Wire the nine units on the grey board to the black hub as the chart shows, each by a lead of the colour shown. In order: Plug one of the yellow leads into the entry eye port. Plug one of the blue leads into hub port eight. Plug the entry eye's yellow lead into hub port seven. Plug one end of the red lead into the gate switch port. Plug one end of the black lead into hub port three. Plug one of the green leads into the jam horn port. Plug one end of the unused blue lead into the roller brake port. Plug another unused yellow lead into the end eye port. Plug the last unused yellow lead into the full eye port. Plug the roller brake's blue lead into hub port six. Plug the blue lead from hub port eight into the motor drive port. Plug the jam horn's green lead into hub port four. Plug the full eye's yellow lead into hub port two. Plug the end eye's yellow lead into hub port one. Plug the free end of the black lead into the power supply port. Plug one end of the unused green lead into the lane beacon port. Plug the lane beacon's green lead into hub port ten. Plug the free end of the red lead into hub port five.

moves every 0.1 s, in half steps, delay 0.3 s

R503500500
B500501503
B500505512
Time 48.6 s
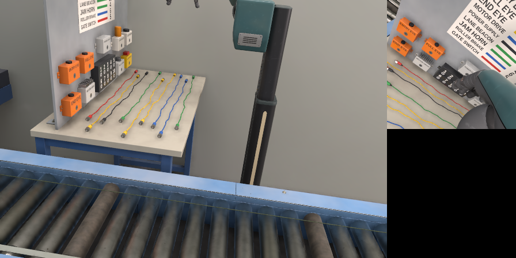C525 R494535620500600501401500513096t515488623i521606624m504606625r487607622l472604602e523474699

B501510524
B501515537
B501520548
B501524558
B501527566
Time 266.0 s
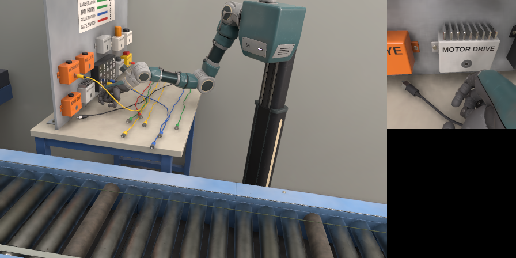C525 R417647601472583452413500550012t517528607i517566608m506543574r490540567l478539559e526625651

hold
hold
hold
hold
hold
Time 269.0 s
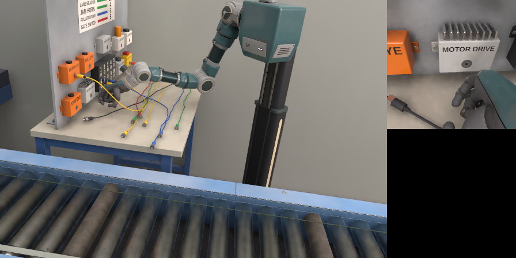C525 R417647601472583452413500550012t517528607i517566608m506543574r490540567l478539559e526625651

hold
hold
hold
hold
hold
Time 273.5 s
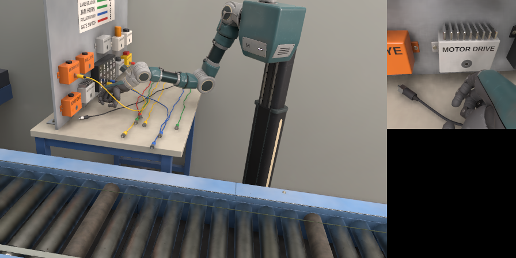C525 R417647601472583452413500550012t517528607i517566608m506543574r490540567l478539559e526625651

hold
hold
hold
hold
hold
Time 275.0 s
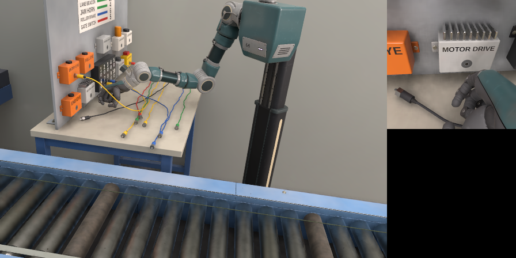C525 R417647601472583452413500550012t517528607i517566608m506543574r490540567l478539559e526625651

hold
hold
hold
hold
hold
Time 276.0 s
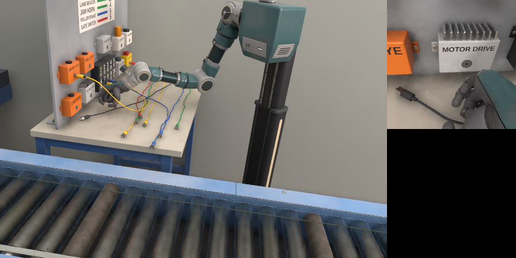C525 R417647601472583452413500550012t517528607i517566608m506543574r490540567l478539559e526625651

hold
hold
hold
hold
hold
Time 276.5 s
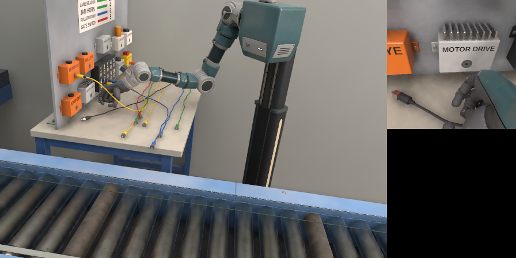C525 R417647601472583452413500550012t517528607i517566608m506543574r490540567l478539559e526625651

hold
hold
hold
R494492488500506500500
R485488473501514498500
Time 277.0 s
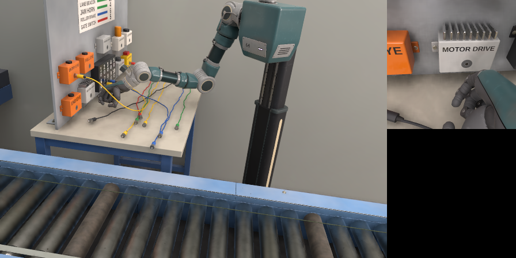C525 R417647601472583452413500550012t517528607i517566608m506543574r490540567l478539559e526625651

R472490454501524498500e463490439
R465496443500528500500e451480442
R467500447500526503500e450478460
R477504465500520503500e461482475
R489504484e477490490
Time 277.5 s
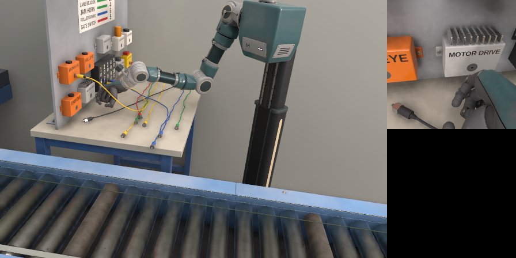C525 R413646595468584456420501560012t517528607i517566608m506543574r490540567l478539559e519623640

hold
hold
hold
hold
hold
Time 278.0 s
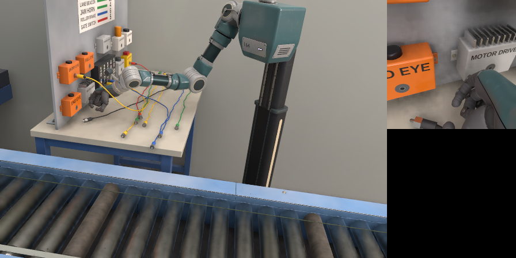C525 R408647589462583460427500569012t517528607i517566608m506543574r490540567l478539559e514621637

hold
hold
hold
hold
hold
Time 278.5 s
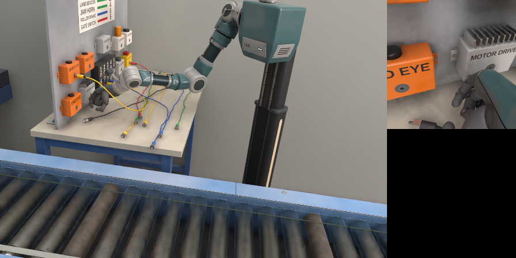C525 R408647589462583460427500569012t517528607i517566608m506543574r490540567l478539559e514621637

hold
hold
hold
hold
hold
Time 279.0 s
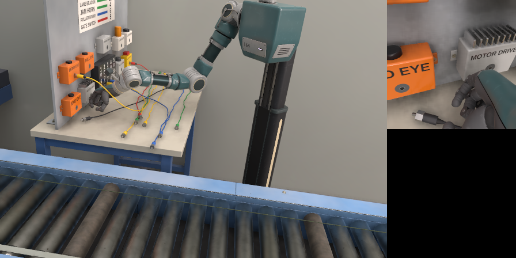C525 R408647589462583460427500569012t517528607i517566608m506543574r490540567l478539559e514621637

hold
hold
hold
hold
hold
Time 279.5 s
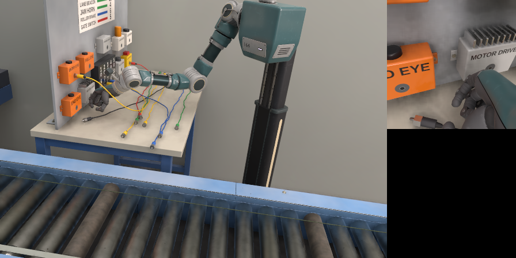C525 R408647589462583460427500569012t517528607i517566608m506543574r490540567l478539559e514621637

hold
hold
hold
hold
hold
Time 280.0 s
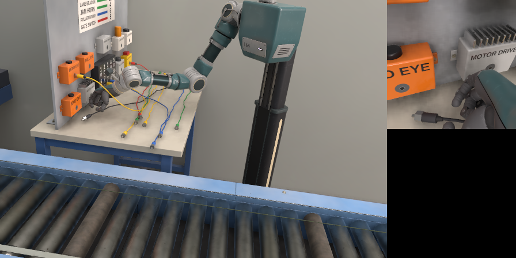C525 R408647589462583460427500569012t517528607i517566608m506543574r490540567l478539559e514621637

R486524469500492500500
R472548444500484500500
R479552451500486500500
R493538480
R504526498
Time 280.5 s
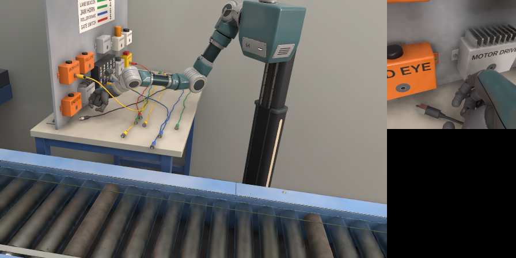C525 R406650585464583458425500566012t517528607i517566608m506543574r490540567l478539559e511619634

Ri499503503
hold
Rt500499500i498504504
Ri498505505
hold
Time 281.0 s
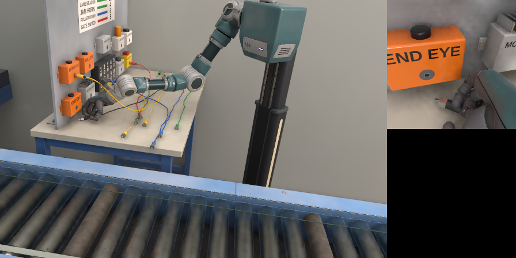C525 R403654581464583457422499563011t517528607i518564605m506543574r490540567l478539559e510618632

R507512500i498505506
R503490500i497506506
R505474506
R512470517
R525472527i500499499
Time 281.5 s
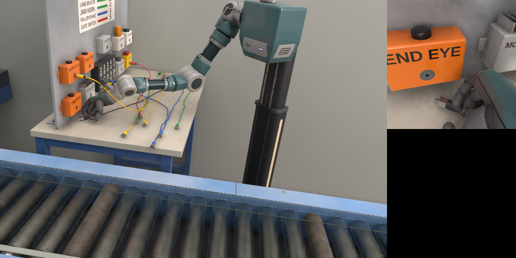C525 R403654581464583457422499562013t517527606i518566607m506543574r490540567l478539559e510618632

R532474527i501496497e516510535
R527478521
R514490511
Ri500499499
R503500500
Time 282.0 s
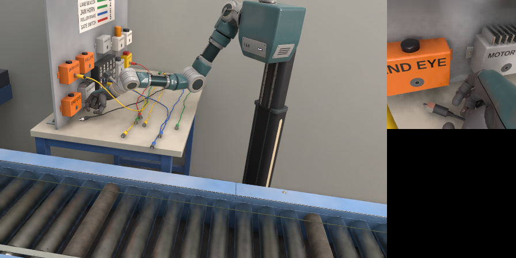C525 R408648586465583457422500563014t517527607i517568609m506543574r490540567l478539559e513620639

hold
hold
hold
hold
hold
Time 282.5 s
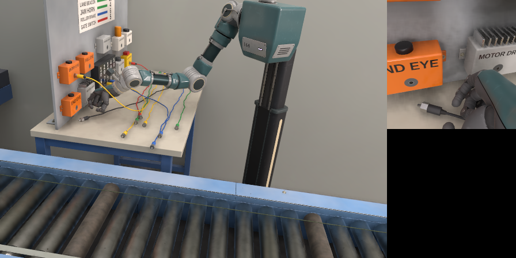C525 R408647587465583457422500563013t517527607i517567608m506543574r490540567l478539559e514620639

hold
hold
hold
hold
hold
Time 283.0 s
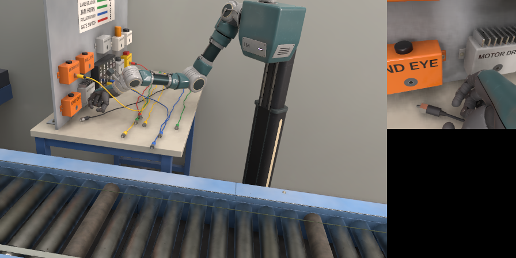C525 R408647587465583457422500563013t517527607i517567608m506543574r490540567l478539559e514620639

hold
hold
hold
hold
hold
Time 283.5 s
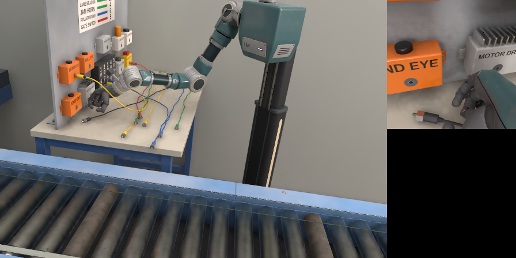C525 R408647587465583457422500563013t517527607i517567608m506543574r490540567l478539559e514620639

hold
hold
hold
hold
hold
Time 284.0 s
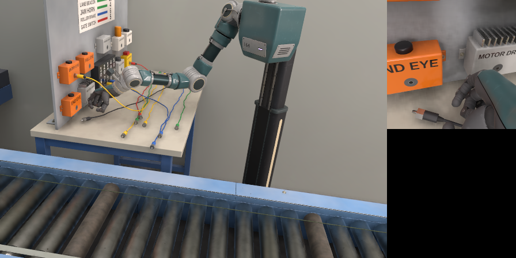C525 R408647587465583457422500563013t517527607i517567608m506543574r490540567l478539559e514620639

hold
hold
hold
hold
hold
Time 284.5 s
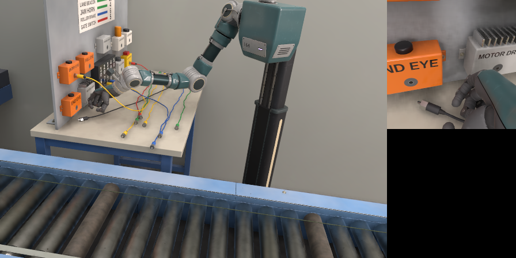C525 R408647587465583457422500563013t517527607i517567608m506543574r490540567l478539559e514620639

hold
hold
hold
hold
hold
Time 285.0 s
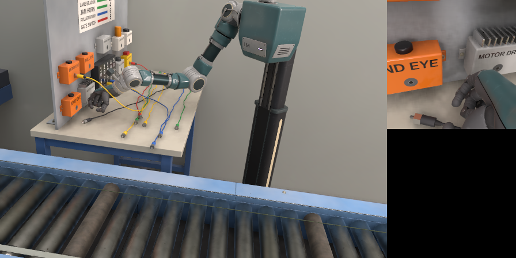C525 R408647587465583457422500563013t517527607i517567608m506543574r490540567l478539559e514620639

hold
hold
hold
hold
hold
